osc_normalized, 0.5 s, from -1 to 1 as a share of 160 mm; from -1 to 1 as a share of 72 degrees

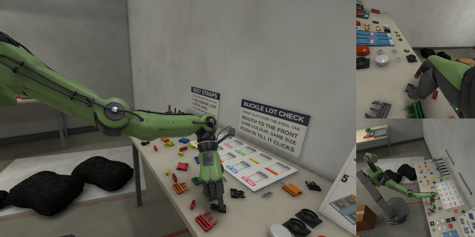R 344 -716 51, 8 -28 -96, -96 -29 1, 26, tips 16 18 125, 16 74 125, 6 43 74, -10 41 66. Base. Camera -87 -820 439, 81 49 -32, 52 -86 1

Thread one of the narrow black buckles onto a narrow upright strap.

[0.000, 0.001, -0.048, -0.009, -0.004, 0.003, 0.50, -0.005, 0.007, -0.001, -0.006, -0.002, -0.001, 0.000, -0.004, 0.005, 0.000, 0.000, 0.005, 0.000, 0.000, 0.000]
